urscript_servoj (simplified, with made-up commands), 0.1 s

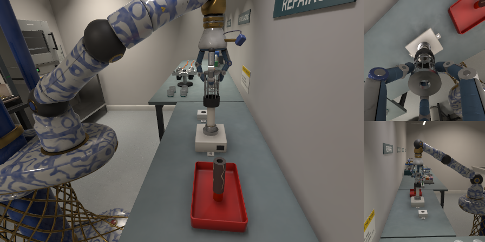R joints 35 59 91 52 -65 109 -169, 608 -59 248, 0 -1 -100, -98 -17 0, 43, tips 0 -29 145, 26 15 146, -26 15 146. Torso joints 525. Camera 436 -636 388, 10 89 -44, 99 -14 -5
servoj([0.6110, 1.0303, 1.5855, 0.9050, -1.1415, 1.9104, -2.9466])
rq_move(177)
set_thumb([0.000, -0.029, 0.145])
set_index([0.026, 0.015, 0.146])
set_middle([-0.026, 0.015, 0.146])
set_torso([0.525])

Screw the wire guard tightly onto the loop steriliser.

servoj([0.6879, 1.0770, 1.5681, 1.0753, -1.1312, 1.8021, -2.8632])
rq_move(203)
set_thumb([0.000, -0.005, 0.134])
set_index([-0.005, -0.002, 0.128])
set_middle([0.004, -0.004, 0.129])
